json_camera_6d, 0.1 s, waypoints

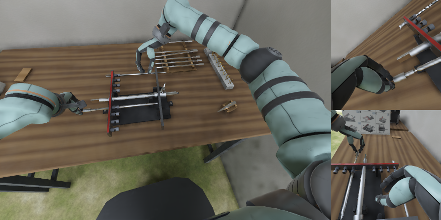R -74 -148 495, -6 92 39, -92 -20 33, 17, tips 12 25 105, 18 54 105, 3 54 105. L -307 3 476, 3 52 85, 45 75 -48, 3, tips 13 -31 105, 18 -47 106, 3 -47 105. Base. Camera 496, 5 -54 -84
{"right": {"position": [-0.074, -0.148, 0.495], "rotation": [-0.377, 0.343, -0.860, -0.924, -0.197, 0.326], "gripper": 0.017, "thumb": [0.012, 0.025, 0.105], "index": [0.018, 0.054, 0.105], "middle": [0.003, 0.054, 0.105]}, "left": {"position": [-0.307, 0.003, 0.476], "rotation": [0.890, -0.403, 0.212, 0.454, 0.753, -0.477], "gripper": 0.003, "thumb": [0.013, -0.031, 0.105], "index": [0.018, -0.047, 0.106], "middle": [0.003, -0.047, 0.105]}, "base": [0.000, 0.000, 0.000]}

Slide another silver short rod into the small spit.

{"right": {"position": [-0.074, -0.148, 0.495], "rotation": [-0.377, 0.343, -0.860, -0.924, -0.197, 0.326], "gripper": 0.017, "thumb": [0.012, 0.025, 0.104], "index": [0.018, 0.054, 0.105], "middle": [0.003, 0.054, 0.105]}, "left": {"position": [-0.300, 0.001, 0.477], "rotation": [0.890, -0.403, 0.212, 0.454, 0.753, -0.476], "gripper": 0.004, "thumb": [0.013, -0.031, 0.105], "index": [0.018, -0.047, 0.105], "middle": [0.003, -0.047, 0.105]}, "base": [0.000, 0.000, 0.001]}
